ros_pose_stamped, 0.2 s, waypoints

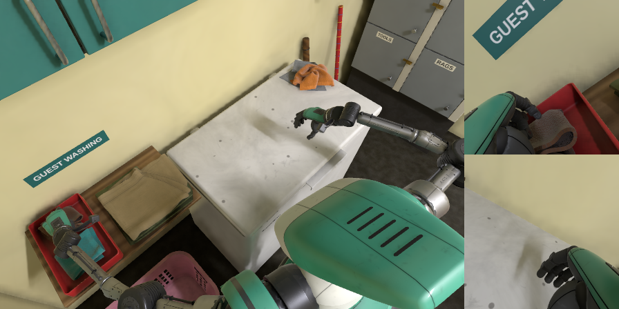R 492 -320 999, 11 15 -98, 99 10 13, 50, tips 15 14 125, 21 79 125, 4 79 125, -13 80 122, -28 82 109. L 688 600 887, 39 10 -92, -89 -21 -40, 50, tips 14 -3 124, 15 -92 126, 7 -44 74, -10 -40 66, -21 -39 59. Base. Camera -3 257 1906, 50 -26 -83, -52 -86 -4
right_pose: {position: {x: 0.4917, y: -0.3204, z: 0.9992}, orientation: {x: -0.665, y: -0.741, z: -0.094, w: 0.006}}
right_gripper: {position: 0.0501}
right_thumb: {thumb_x: 0.0153, thumb_y: 0.0140, thumb_z: 0.1246}
right_index: {index_x: 0.0213, index_y: 0.0791, index_z: 0.1253}
right_middle: {middle_x: 0.0039, middle_y: 0.0793, middle_z: 0.1253}
right_ring: {ring_x: -0.0127, ring_y: 0.0796, ring_z: 0.1215}
right_little: {little_x: -0.0277, little_y: 0.0816, little_z: 0.1094}
left_pose: {position: {x: 0.6876, y: 0.6005, z: 0.8866}, orientation: {x: -0.769, y: 0.605, z: -0.127, w: 0.162}}
left_gripper: {position: 0.0498}
left_thumb: {thumb_x: 0.0135, thumb_y: -0.0028, thumb_z: 0.1244}
left_index: {index_x: 0.0148, index_y: -0.0916, index_z: 0.1255}
left_middle: {middle_x: 0.0066, middle_y: -0.0435, middle_z: 0.0739}
left_ring: {ring_x: -0.0099, ring_y: -0.0401, ring_z: 0.0661}
left_little: {little_x: -0.0213, little_y: -0.0386, little_z: 0.0591}
base: {forward: 0.0000, left: 0.0000, turn_left: 0.000}

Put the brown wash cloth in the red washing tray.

right_pose: {position: {x: 0.4918, y: -0.3204, z: 0.9991}, orientation: {x: -0.665, y: -0.741, z: -0.093, w: 0.006}}
right_gripper: {position: 0.0500}
right_thumb: {thumb_x: 0.0154, thumb_y: 0.0138, thumb_z: 0.1245}
right_index: {index_x: 0.0212, index_y: 0.0793, index_z: 0.1253}
right_middle: {middle_x: 0.0040, middle_y: 0.0793, middle_z: 0.1253}
right_ring: {ring_x: -0.0127, ring_y: 0.0798, ring_z: 0.1216}
right_little: {little_x: -0.0276, little_y: 0.0809, little_z: 0.1094}
left_pose: {position: {x: 0.6888, y: 0.5945, z: 0.8852}, orientation: {x: -0.769, y: 0.605, z: -0.128, w: 0.162}}
left_gripper: {position: 0.0510}
left_thumb: {thumb_x: 0.0158, thumb_y: -0.0013, thumb_z: 0.1244}
left_index: {index_x: 0.0148, index_y: -0.0923, index_z: 0.1255}
left_ring: {ring_x: -0.0099, ring_y: -0.0403, ring_z: 0.0656}
left_little: {little_x: -0.0210, little_y: -0.0386, little_z: 0.0591}
base: {forward: 0.0000, left: 0.0001, turn_left: 0.000}
